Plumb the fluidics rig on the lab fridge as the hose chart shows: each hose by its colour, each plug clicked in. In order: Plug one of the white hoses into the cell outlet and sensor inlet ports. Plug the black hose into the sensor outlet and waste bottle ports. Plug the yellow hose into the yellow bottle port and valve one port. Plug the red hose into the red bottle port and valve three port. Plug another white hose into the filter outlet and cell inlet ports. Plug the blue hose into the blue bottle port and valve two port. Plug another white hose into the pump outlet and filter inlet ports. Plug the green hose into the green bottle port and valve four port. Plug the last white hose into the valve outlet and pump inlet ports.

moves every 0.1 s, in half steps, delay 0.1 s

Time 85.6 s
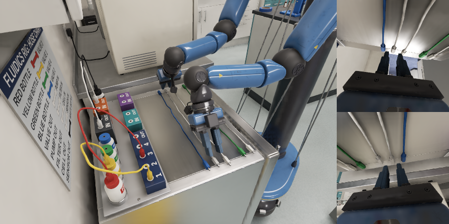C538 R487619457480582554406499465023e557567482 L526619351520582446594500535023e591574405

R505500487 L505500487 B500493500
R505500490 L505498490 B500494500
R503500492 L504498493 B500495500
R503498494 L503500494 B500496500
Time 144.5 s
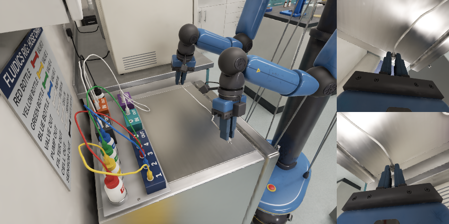C538 R502613451483597515402484491013e576583481 L535613363497597477581516557013e610583390

R437476436464516506500 L414476504523484528500
R437478433466516504500 L412476505523484528500
R440478430466516504500 L411478510523486528500
R443480427464516506500 L409480511523486525500
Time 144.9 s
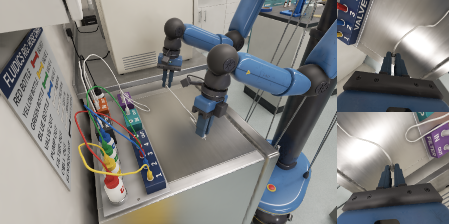C538 R488607437480598492402481508013e565578477 L515607363479598493569520570013e600579385

R443480427466516507500 L410480512523484525500
R445480426464516506500 L413478515523484528500
R446482427464516506500 L415480517523484528500
R449484430464516506500 L416484515523484528500
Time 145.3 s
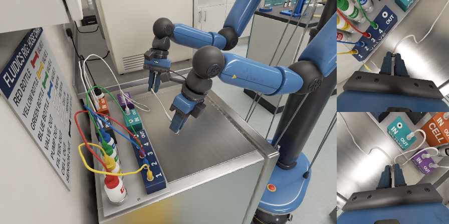C538 R475603420474592469405482525013e558573473 L495603366461592507556518581013e591574382

R454488436464516506500 L423490514523484528500
R458494443464516506500 L433494513523484528500
R465500451464516506500 L443500515522484526500
R469506455467516506500 L449506515522484526500
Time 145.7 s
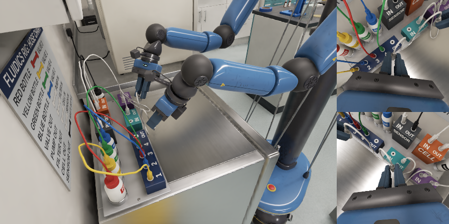C538 R463600404465578448410489543013e553570471 L476600369440578517541512591013e587571380

R473516459467516506500 L451514515523484528500
R476522462467514506500 L457522513522486526500
R484528474474512505500 L470528509515488519500
R491528484484508504500 L484530507511492512500
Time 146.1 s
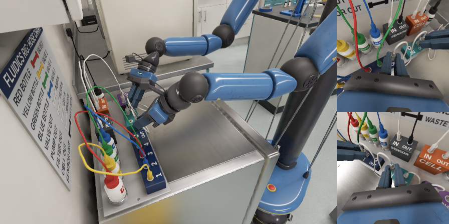C538 R457603396457564436416497554013e553570471 L466603372425563521530503595013e587571381

R499522493491504503500 L494520505507496507500
L500508503
R501502499 L500502503
hold
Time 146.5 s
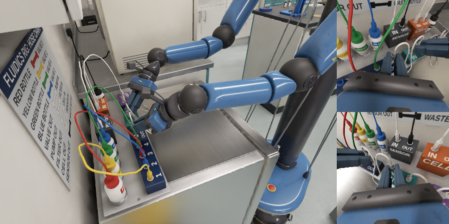C538 R456607394453558433418500557013e554571471 L464607373421557521526500597013e587571381

hold
hold
R501508501 L501508499499500501500
R501516501 L501514499497502503500
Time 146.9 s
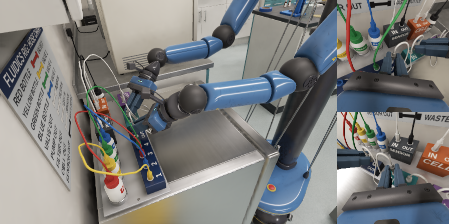C538 R456608394453558433418500557013e554570471 L463607373421557521526500597013e587571381

R501518501499500501500 L501516499497502503500
R500516500 L500516500497502503500
R501518501 L500518500
R500516500 L500518500
